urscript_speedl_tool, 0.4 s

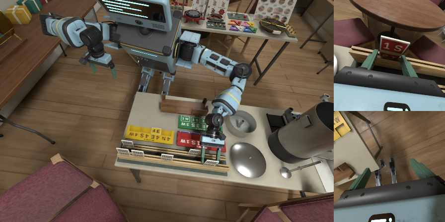R -305 591 637, 0 100 0, -95 0 30, 110. L 261 746 212, -9 50 -86, -99 0 11, 62. Base. Camera 833, 5 83 56, 100 -6 0

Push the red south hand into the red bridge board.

speedl(in_tool([0.000, 0.000, 0.000, 0.00, 0.00, 0.00]), a=5) # right
rq_move(0) # right
speedl(in_tool([0.001, 0.001, 0.003, 0.00, 0.00, 0.00]), a=5) # left
rq_move(144) # left
set_base([0.000, 0.000, 0.000])
